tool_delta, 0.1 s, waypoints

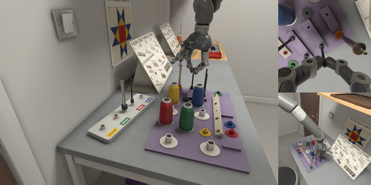R 255 270 790, -6 100 8, -57 -10 82, 0, tips 0 -14 175, 30 117 164, 0 10 177, -30 117 163. Base. Camera 404, -2 44 90, 100 4 0

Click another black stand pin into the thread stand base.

R512506445t500515493i500486509m500477488r500488508
